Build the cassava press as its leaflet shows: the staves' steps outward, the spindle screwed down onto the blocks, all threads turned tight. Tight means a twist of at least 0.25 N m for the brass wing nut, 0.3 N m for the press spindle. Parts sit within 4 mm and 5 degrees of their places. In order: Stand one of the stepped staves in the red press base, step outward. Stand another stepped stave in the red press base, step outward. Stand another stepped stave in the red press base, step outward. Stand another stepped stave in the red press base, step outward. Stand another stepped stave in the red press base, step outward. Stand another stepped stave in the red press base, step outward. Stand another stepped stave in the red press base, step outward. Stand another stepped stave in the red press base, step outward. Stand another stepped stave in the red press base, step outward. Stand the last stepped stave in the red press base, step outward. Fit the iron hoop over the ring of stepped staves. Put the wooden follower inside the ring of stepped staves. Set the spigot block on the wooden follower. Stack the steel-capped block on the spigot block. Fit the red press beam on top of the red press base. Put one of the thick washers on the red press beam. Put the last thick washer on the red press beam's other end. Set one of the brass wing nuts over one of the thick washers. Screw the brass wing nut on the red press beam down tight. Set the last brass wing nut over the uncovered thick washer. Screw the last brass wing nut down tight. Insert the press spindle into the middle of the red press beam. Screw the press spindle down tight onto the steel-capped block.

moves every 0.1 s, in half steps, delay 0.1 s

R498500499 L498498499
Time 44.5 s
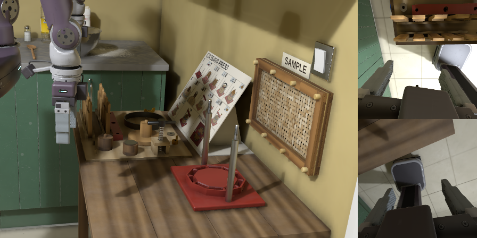C519 R442605512499600500507500400094e416483507 L413599675500600500508500400094e395485638

R498504499 L498504499
R500516497e500518500 L500516497e500518500
R500534497e498534499 L500532497e500534497
R498546499e503546500 L500544497e500544500
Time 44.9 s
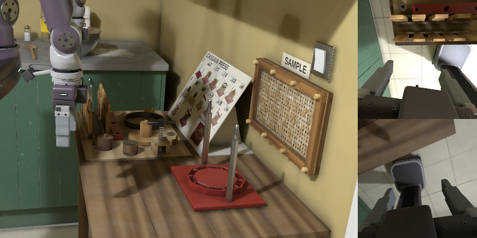C519 R442608512499600500507500400094e416485507 L413602675500600499508499400094e395487638

R498548499e506546502 L498546499e502546504
R500546497e504544501 L498544499e502544504
R500540497e500542500 L498540499e500540500
R498536499e496538499 L500536497e500540497
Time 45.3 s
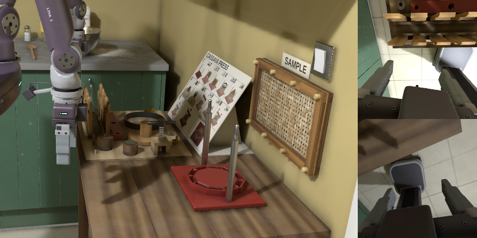C519 R442619512499600500507500400094e417495507 L413613675500600499508499400094e396497639

R497528498e490534497 L500526497e496534492
R498514496e490518497 L498510499e498518493
R500502497 L497500498
hold
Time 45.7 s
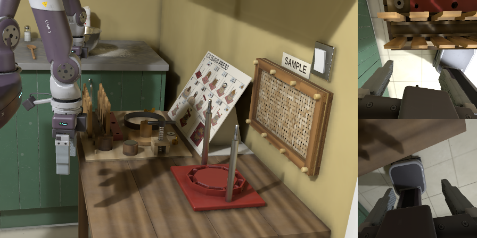C519 R442624512499600500507500400094e416502507 L414618675500600500508500400094e395504638

R498500499
hold
hold
B506498493
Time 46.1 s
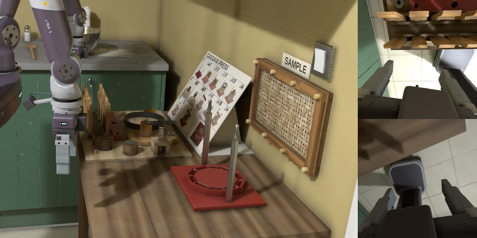C519 R442624512499600500507500400094e416502507 L413618675500600499508499400094e395504638

B518493481
B531488468
B542484457
B549480449
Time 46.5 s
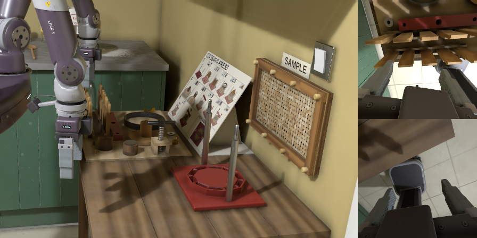C519 R449623504500600500500500400094e421502502 L432618668501600499500499400094e408504633

B553478445
B553478444
B550480448
B543483455
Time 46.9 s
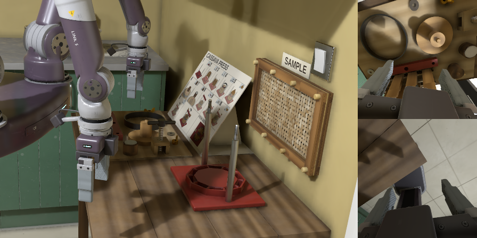C519 R465624480499600500483500402094e436502484 L476618645500600500484500401094e444504616

B533487465
B521492478
hold
hold
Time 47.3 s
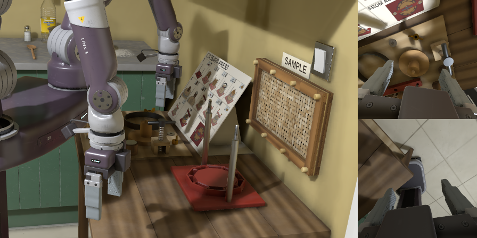C519 R472624467499600500474500404094e444502471 L497618630499600500475500403094e467504602

hold
hold
hold
hold
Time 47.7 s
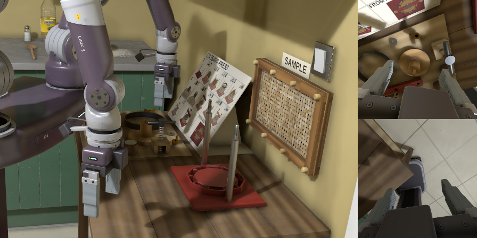C519 R470624468499600500474500403094e444502471 L496618631500600499475499403094e467504602

hold
hold
L497498500
hold
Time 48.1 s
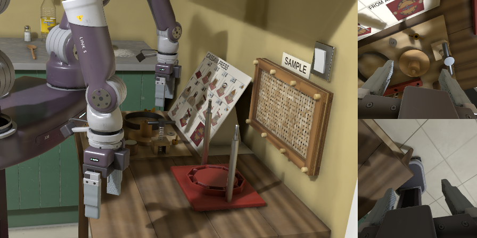C519 R471624468499600500474500403094e444502471 L496618631500600500475499403094e467504602

L497498498500498500500
L486498499500486500500
L473498502500468500500
L454500505500446500500
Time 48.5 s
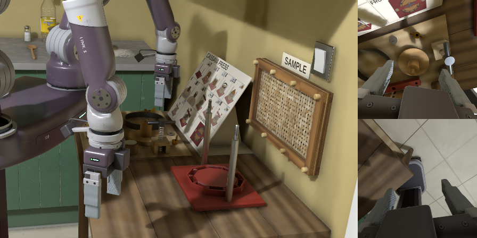C519 R471624468499600500474500403094e444502471 L495618631500600499483499402094e467504602

L437502507500426500500
L424502510500408500500
L416500511500396500460
L414502510502394501460
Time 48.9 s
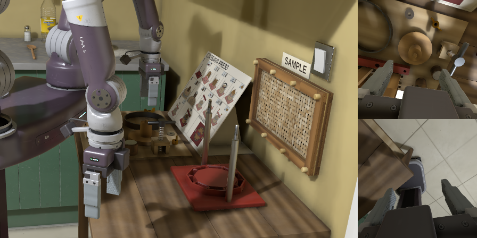C519 R471624468499600500474500403094e444502471 L481619634501600499543499410094e460502604

L414502510502394501460
L416502511502392501477
L420502509499394502500
L428502508499406502500
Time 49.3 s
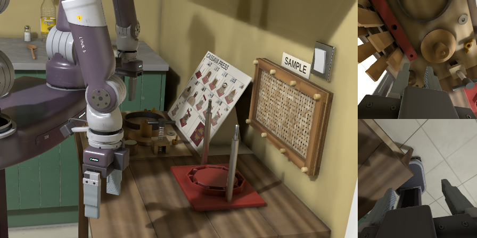C519 R471624468499600500474500403094e444502471 L462619637501600500596499471032e450500605

L438502508500422503500
L456500504500444503500
L473498502502464501500
L487498500502484501500
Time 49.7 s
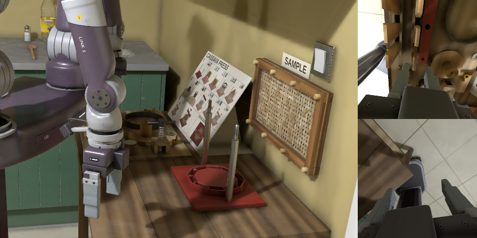C519 R471624468499600500474500403094e444502471 L451620639501600500597500523032e443500607

hold
hold
L500500500500500500500
hold
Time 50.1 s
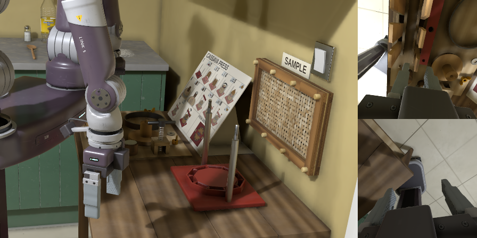C519 R471624468499600500474500403094e444502471 L450620639500600500596500527032e442500607

L498500499
L497508498
L497520498498500499500
L498532499
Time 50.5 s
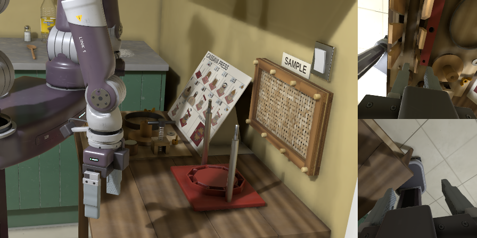C519 R471624468499600500474500403094e444502471 L449622639500600500596500527032e442501608

L498538499
L498532499
L500522497
L500512497
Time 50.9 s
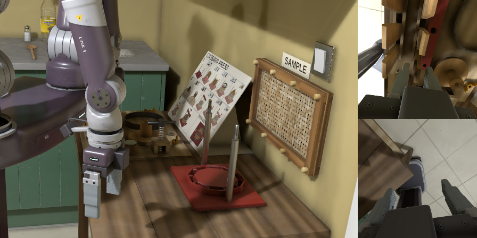C519 R471624468499600500474500403094e444502471 L449629639501600499596500527032e443506614

L500502497500500500468
hold
L500498500
hold
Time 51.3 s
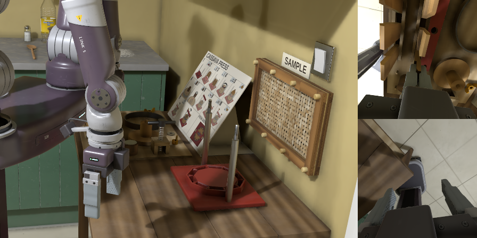C519 R471624468499600500474500403094e444502471 L449630639501600499596500527007e444507615

L498496499
L500482497
L500464497
L502446497500502500500
L512436497500510500500
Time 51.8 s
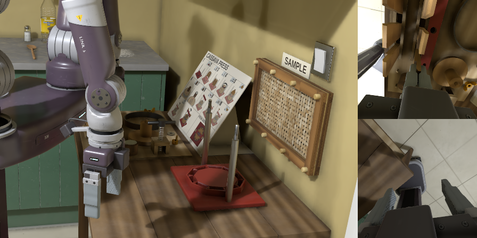C519 R471624468499600500474500403094e444502471 L450627639501600499596500527007e443505612

L542440492499534502500
L573450490499560502500
L600456488500580500500
L617460486498590499500
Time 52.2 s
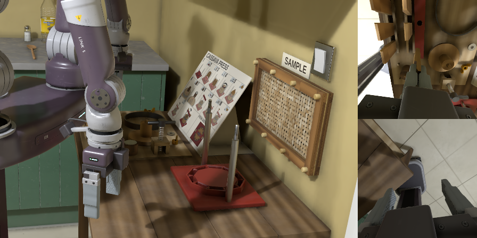C519 R471624468499600500474500403094e444502471 L458614638499600500600501502007e446497603

L623472483498596499500
L625484482498600499500
L624492479500600497500
L623498473498602496500
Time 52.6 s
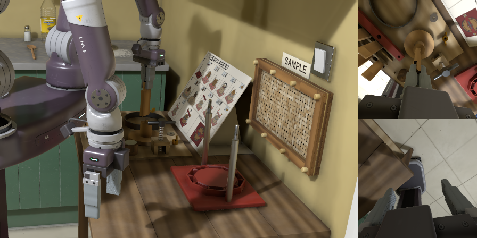C519 R471624468499600500474500403094e444502471 L485608634498600500576502435007e457497598

L620502461498602499500
L616504447498602499500
L609502433500604497500
L601502421500604497500
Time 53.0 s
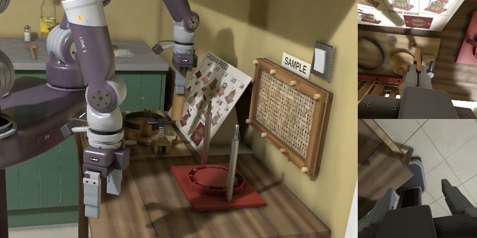C519 R471624468499600500474500403094e444502471 L511608626498600500509501400007e472502595

L590504408498602499500
L582504402497600498500
L573504395497598498500
L562504389498592499500
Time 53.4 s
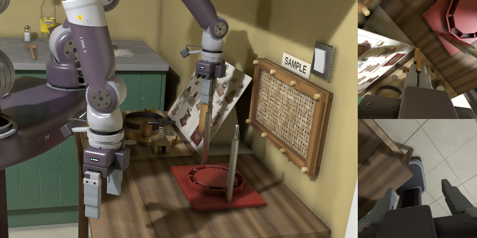C519 R471624468499600500474500403094e444502471 L532609606499600501436500423007e483506586

L553502382498584499500
L545502378498578499500
L541504378498572499500
L535506378498568499500
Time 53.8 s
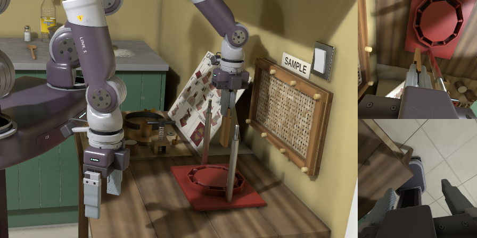C519 R471624467499600500474500403094e444502471 L544610581499600501403500478007e489510574

L533508387497564500500
L528512403496556499500
L519528436497538498500
L508542466498522499500
